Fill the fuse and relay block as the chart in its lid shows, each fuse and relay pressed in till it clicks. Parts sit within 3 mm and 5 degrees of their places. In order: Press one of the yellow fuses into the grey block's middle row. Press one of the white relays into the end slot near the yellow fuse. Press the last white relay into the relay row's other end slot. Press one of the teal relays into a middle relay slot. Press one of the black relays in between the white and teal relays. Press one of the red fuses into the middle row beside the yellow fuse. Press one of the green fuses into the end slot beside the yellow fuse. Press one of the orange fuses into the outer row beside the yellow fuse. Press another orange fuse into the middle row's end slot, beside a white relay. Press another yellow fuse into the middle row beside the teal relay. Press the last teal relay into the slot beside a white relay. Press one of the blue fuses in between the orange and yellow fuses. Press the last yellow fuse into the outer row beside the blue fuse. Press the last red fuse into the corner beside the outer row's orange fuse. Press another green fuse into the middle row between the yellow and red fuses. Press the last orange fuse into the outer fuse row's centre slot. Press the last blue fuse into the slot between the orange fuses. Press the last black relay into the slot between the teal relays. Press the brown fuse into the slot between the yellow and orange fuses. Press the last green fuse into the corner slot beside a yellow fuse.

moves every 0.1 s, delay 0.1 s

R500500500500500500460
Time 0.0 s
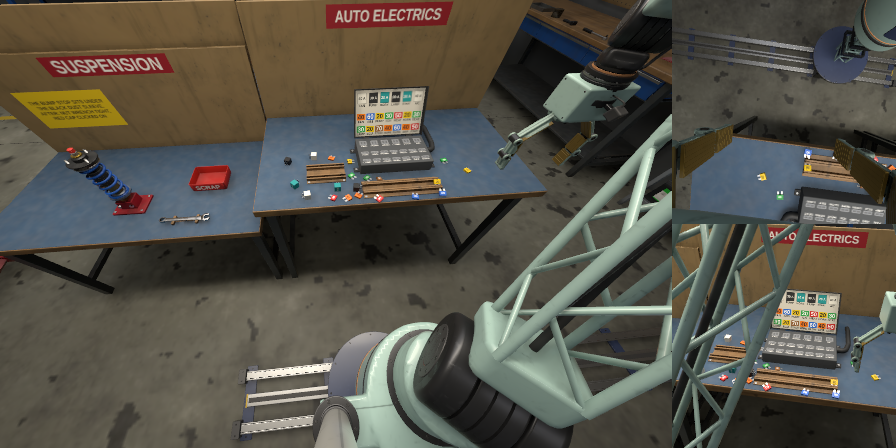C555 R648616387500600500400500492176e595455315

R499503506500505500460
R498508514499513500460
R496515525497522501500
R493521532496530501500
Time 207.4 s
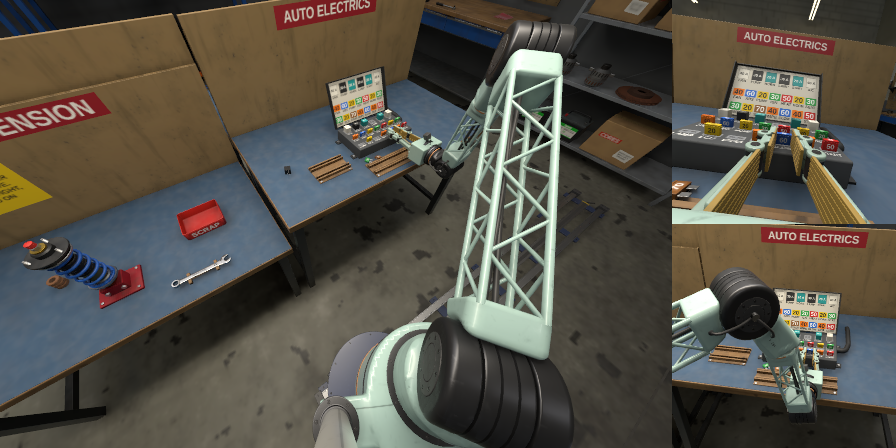C555 R573665508446507584584500554028e604549396

hold
R502498498
R505496493
R504489490501499498500
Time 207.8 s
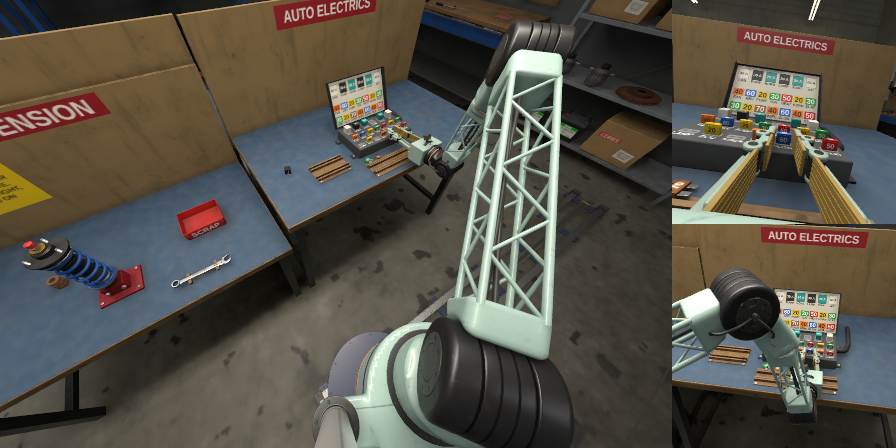C555 R574665507446507584584500554033e604549396

R499479491502498496500
R489473491506494490500
R478473487510488481500
R471477485513483475504
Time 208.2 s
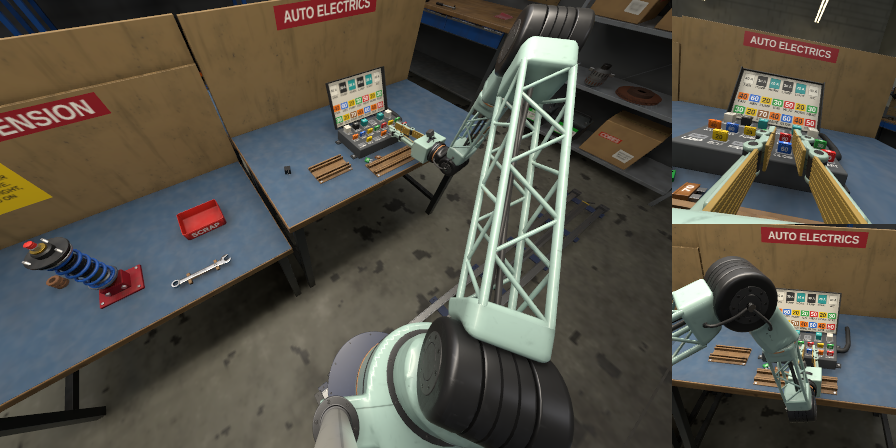C555 R573657503444507582582491557033e604541393

R467482485515481473500
R465488486517480474500
R465492486518479474500
R465495485518478475500
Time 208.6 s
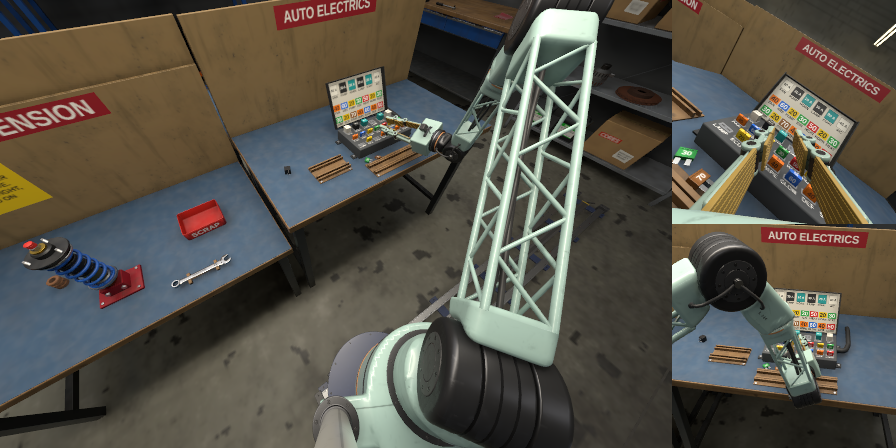C555 R559649497430515569556451567037e601530390

R466496486519478475500
R466497487520477476500
R467498487520477477500
R467499488520477478500
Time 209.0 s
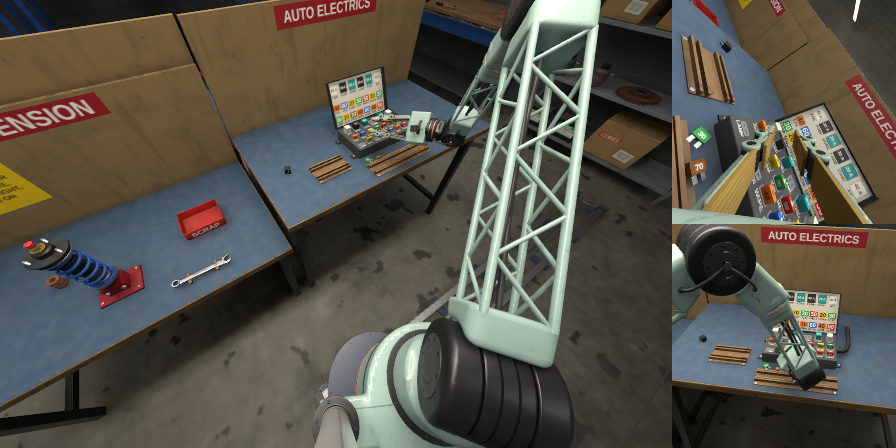C555 R545647491418526552511420559037e594524389

R468500487521476479500
R467501487521476480500
R468501488521476481500
R468500488521475482500
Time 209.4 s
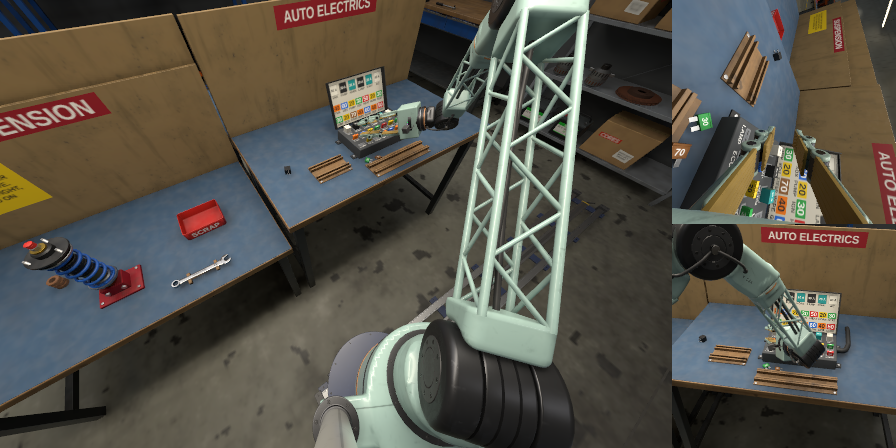C555 R531647486414540533469409528037e585519389

R469502488521474482500
R469503488521473483500
R468502488521473484500
R469503489521473485500
